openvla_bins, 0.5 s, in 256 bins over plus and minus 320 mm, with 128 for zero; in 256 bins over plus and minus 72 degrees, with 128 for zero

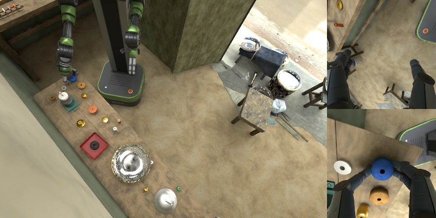R -675 -223 1353, -9 40 91, 41 -82 40, 42, tips 0 -29 145, 12 30 146, -12 30 146. L -210 -290 1276, -10 75 65, 0 -65 76, 126, tips 0 75 145, 12 -74 147, -12 -74 147. Base. Camera 1226, 9 -40 -91

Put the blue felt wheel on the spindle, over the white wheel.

130 122 110 128 128 128 54 128 128 128 128 128 128 128 128 128 128 128 128 128 128 128 255 128 128 128 128 128 128 128 128 128 128 128 128
